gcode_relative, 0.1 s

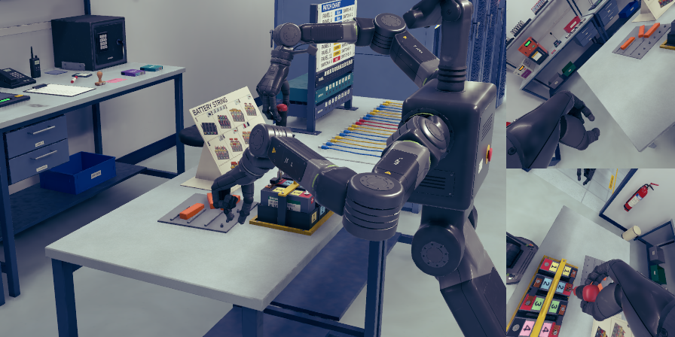R 493 -154 309, -9 -29 -95, 26 92 -30, 27, tips 15 26 124, 24 67 125, 6 69 125, -10 40 59, -21 39 54. L 367 372 201, 0 0 -100, -99 17 0, 6, tips 16 -32 124, 16 -62 126, 6 -43 74, -10 -40 66, -22 -39 59. Base. Camera -306 1658 792, 42 -85 -31, -90 -44 0

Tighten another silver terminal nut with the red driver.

T1 G91 G1 X1.6 Y-0.6 Z0.0 A0.1 B-0.1 C-11.9 S12.0
T2 G91 G1 X0.0 Y0.0 Z0.0 A0.0 B0.0 C0.0 S6.2
